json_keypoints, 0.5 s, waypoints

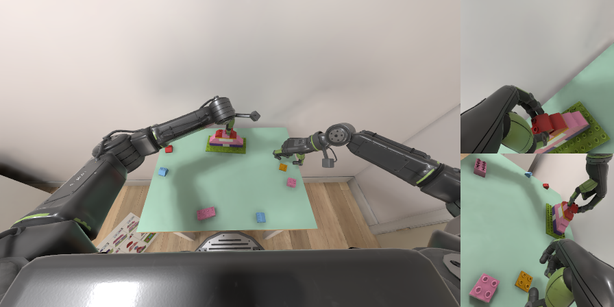R 428 -241 802, -1 -1 -100, 39 92 -1, 28, tips 16 17 107, 16 77 108, 6 44 74, -10 40 67, -21 39 60. L 565 -5 861, 6 3 -100, -99 10 -6, 26, tips 15 -24 124, 24 -65 125, 7 -65 125, -10 -42 56, -22 -41 51. Base. Head -1 55. Camera 95 -3 1347, 57 -1 -82, -2 -100 0
{"right": {"points": [429.1, -239.8, 921.8, 418.8, -263.3, 802.1, 437.5, -218.7, 801.5], "thumb": [16.0, 17.1, 106.5], "index": [16.0, 77.2, 107.7], "middle": [6.1, 43.7, 73.9], "ring": [-9.8, 40.1, 66.5], "little": [-21.4, 38.9, 60.0]}, "left": {"points": [558.2, -8.5, 980.9, 542.5, -2.8, 859.9, 588.1, -7.7, 862.5], "thumb": [14.8, -24.2, 124.3], "index": [23.8, -65.0, 124.7], "middle": [6.8, -65.2, 125.0], "ring": [-10.3, -41.9, 56.2], "little": [-21.6, -41.1, 51.5]}, "base": [0.0, 0.0, 0.000], "head": [-0.016, 0.960]}

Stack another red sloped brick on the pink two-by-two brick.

{"right": {"points": [429.4, -239.8, 921.6, 419.1, -263.2, 801.9, 437.7, -218.8, 801.3], "thumb": [15.7, 17.2, 107.0], "index": [16.0, 76.9, 106.9], "middle": [6.1, 43.7, 73.8], "ring": [-9.8, 41.0, 66.1], "little": [-21.2, 38.9, 60.1]}, "left": {"points": [555.9, -10.1, 979.6, 547.7, -5.3, 859.0, 578.2, -8.5, 860.7], "thumb": [17.8, -50.3, 115.8], "index": [21.5, -53.2, 121.3], "middle": [6.0, -53.0, 120.3], "ring": [-10.5, -42.1, 55.8], "little": [-20.8, -40.3, 52.3]}, "head": [-0.019, 0.958]}
